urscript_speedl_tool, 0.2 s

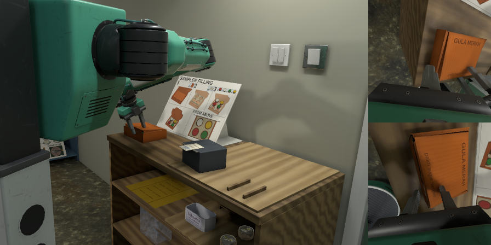R -191 359 1312, 26 94 23, 71 -35 61, 46. L -261 352 1446, 27 91 -33, 59 -42 -69, 0. Base. Camera 1216, 1 24 97, 100 -3 0

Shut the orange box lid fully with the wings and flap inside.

speedl(in_tool([0.000, -0.009, 0.022, 0.00, 0.00, 0.00]), a=5) # right
rq_move(148) # right
speedl(in_tool([-0.002, -0.122, -0.128, 0.00, 0.00, 0.00]), a=5) # left
rq_move(255) # left
set_base([0.000, 0.000, 0.00])
